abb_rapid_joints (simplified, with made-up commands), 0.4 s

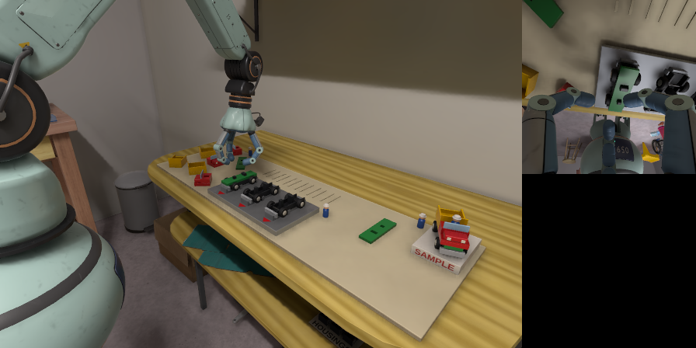R joints -13 35 100 -1 51 124, 433 109 81, -21 -4 -98, -33 -94 11, 43, tips 0 -30 133, 26 15 132, -25 14 132. Torso joints 290. Base. Camera -1 -508 384, 59 69 -41, 75 -66 -2
MoveAbsJ [-13.2,34.8,99.9,-1.1,51.1,123.8], v10, fine, tool0;
g_MoveTo 43.3;
Set_thumb [0.0,-29.8,132.9];
Set_index [25.9,15.1,132.4];
Set_middle [-25.4,14.5,132.4];
Set_torso [290.2];
Set_base [0.0,0.0,0.0];

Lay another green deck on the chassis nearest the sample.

MoveAbsJ [-20.2,44.6,79.2,-5.7,62.3,110.8], v300, fine, tool0;
g_MoveTo 43.1;
Set_index [26.1,15.1,132.3];
Set_middle [-25.2,14.4,132.8];
Set_base [-0.1,0.1,0.0];
